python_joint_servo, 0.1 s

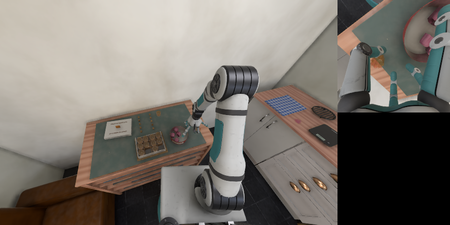R joints 4 34 119 1 27 -27, 505 -27 102, -1 0 -100, 92 39 0, 65, tips 0 -41 147, 112 -37 130, 24 33 147, -24 33 147, -113 -36 129. Torso joints 838. Base. Camera 19 184 899, 64 -2 -77, -3 -100 0
arm.servo_j([0.065, 0.588, 2.084, 0.010, 0.474, -0.478])
arm.gripper.move(0.065)
arm.move_thumb(0.000, -0.041, 0.147)
arm.move_index(0.112, -0.037, 0.130)
arm.move_middle(0.024, 0.033, 0.147)
arm.move_ring(-0.024, 0.033, 0.147)
arm.move_little(-0.113, -0.036, 0.129)
torso.move(0.838)
base.move(0.000, 0.000, 0.000)

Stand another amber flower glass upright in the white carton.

arm.servo_j([0.154, 0.627, 2.024, -0.002, 0.495, -0.582])
arm.move_thumb(0.000, -0.041, 0.146)
arm.move_index(0.112, -0.037, 0.129)
arm.move_middle(0.023, 0.033, 0.146)
